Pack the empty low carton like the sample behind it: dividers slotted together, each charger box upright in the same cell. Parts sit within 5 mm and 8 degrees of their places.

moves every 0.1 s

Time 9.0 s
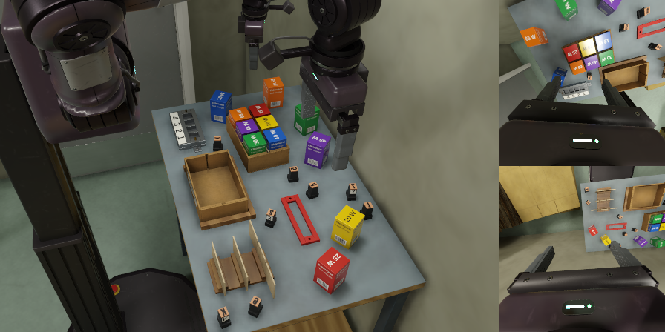C545 R532618387500600500472500596110e460549360 L509685546500600499493499400080e446586574

hold
R499501497500499500500
R499504492501497500500 L499499500
R499509487502496499500
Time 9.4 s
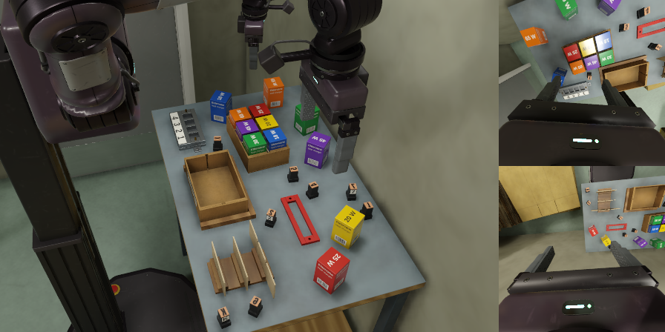C545 R532619385500600500470499595110e459550359 L509685546500600499493499400080e446586574

R499513483503494499500
R498518479503492499500
R497524478504489498500e499520477
R496530479505487498500e499526473
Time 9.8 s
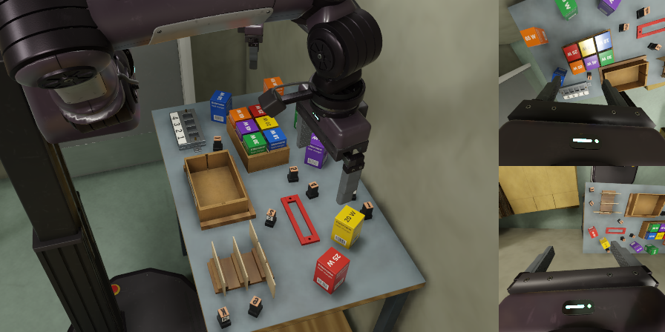C545 R532627377501600506458495591110e458556351 L509684546500600499493499400080e446586574

R496536481505485498500e500529474
R495543486505482498500e502532475
R494548492506480498500e504537475
R493552500506479498500e506540477
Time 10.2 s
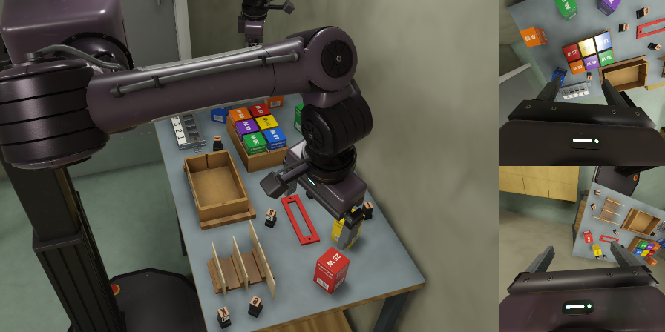C545 R530646370501599515435489575110e457571339 L510684545500600499493499400080e446586574

R493557507506480498500e510544480
R493559512505483498500e512547483
R492561518504487499500e515550487
R491561524503490501500e520551492
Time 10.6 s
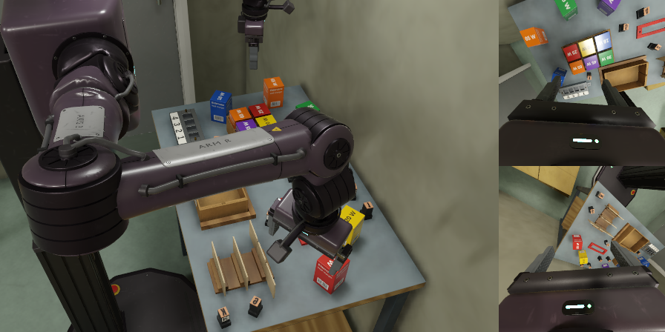C545 R528673375498597524418485554110e461591331 L510684545500600499493499400080e446586574

R491559530501490501500e524550497
R490556536500488501500e527548503
R488551541499486500500e529546507
R486546544498484499500e530541512
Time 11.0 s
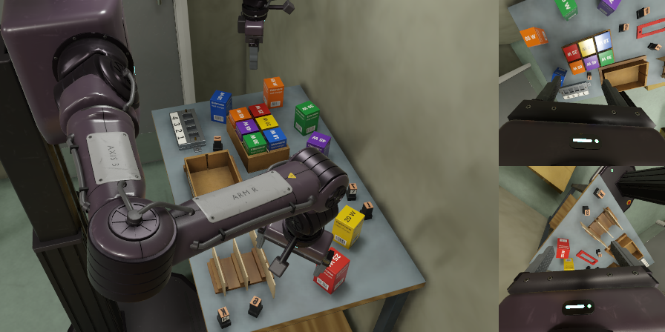C545 R524699390491597523409482538110e472612332 L510685545500600500493500400080e446586574

R486539545497482498500e533535518
R487533542496481497500e533529521
R486530538495481497500e532524523
R488524534495482496500e530519524 L498500500
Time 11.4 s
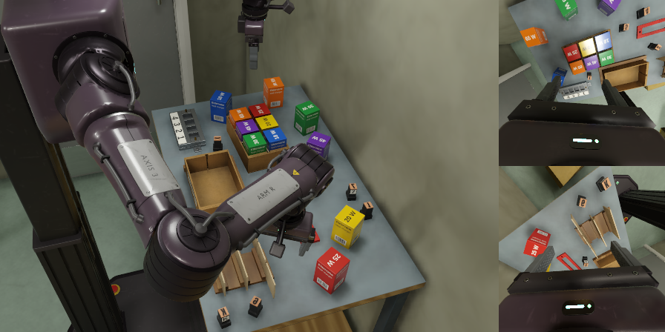C545 R518715409489598515401487511110e486625341 L510685546500600499493500400080e446586574

R490519530495482495500e528514524
R492515525495483495500e525511523
R493512520496485495500e521508522
R494509516496487495500e518505520
